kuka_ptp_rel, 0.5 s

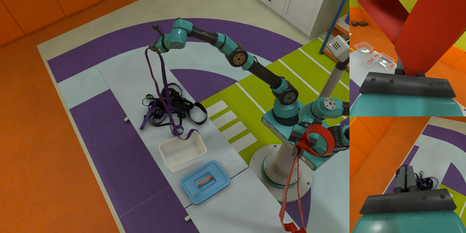R joints 21 30 21 136 -65 23, 645 -704 689, 47 -73 -51, -85 -53 -2, 3. L joints -35 4 82 85 -60 70, 557 221 773, 90 44 -4, 44 -90 0, 11. Camera 1119 397 1805, -24 -49 -84, -82 57 -10

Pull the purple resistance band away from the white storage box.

R: PTP_REL {A1 0.40, A2 -0.81, A3 -1.03, A4 0.94, A5 10.17, A6 -2.00}
R: GRIP(0.3)
L: PTP_REL {A1 0.97, A2 0.02, A3 1.37, A4 -0.80, A5 0.82, A6 1.71}
L: GRIP(6.7)
